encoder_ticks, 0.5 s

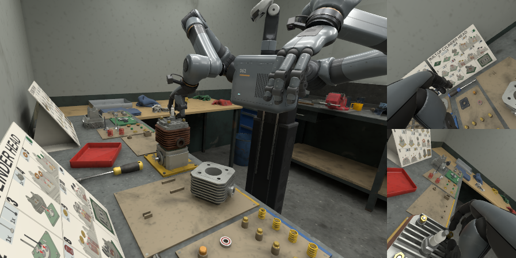R joints 126 31 -116 99 125 -93 173, 505 -71 178, 0 -1 -100, -22 -98 1, 6, tips 16 30 107, 25 62 109, 6 44 73, -13 41 64. L joints 24 103 -4 118 90 -70 36, 539 372 326, 0 0 -100, -100 0 0, 96, tips 17 13 122, 29 -106 123, 6 -107 125, -18 -107 121. Torso joints 671. Base. Camera 976 585 379, -62 -73 -29, -77 64 4
3485,2398,725,3174,3474,996,4012,6,16,30,107,25,62,109,6,44,73,-13,41,64,2318,3220,2007,3390,3074,1252,2456,96,17,13,122,29,-106,123,6,-107,125,-18,-107,121,671,0,0,2048

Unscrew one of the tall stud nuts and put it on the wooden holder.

3485,2397,725,3174,3473,995,4011,0,17,36,108,25,56,109,6,44,74,-13,40,66,2319,3220,2006,3390,3074,1252,2456,96,17,13,122,29,-106,123,6,-107,125,-18,-107,121,671,0,0,2048
